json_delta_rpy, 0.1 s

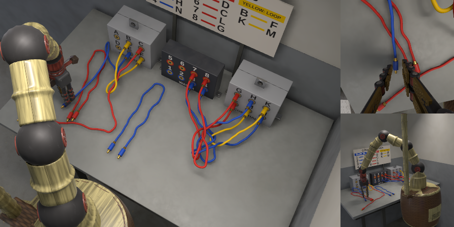R 443 381 64, 0 -1 -100, -21 -98 1, 26. Base. Camera -112 -385 1450, 44 23 -87, 50 -86 2

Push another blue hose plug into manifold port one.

{"arm": {"position": {"x": 2.5, "y": 1.8, "z": -6.3}, "rotation": {"roll": 0.4, "pitch": 0.0, "yaw": -0.5}}}
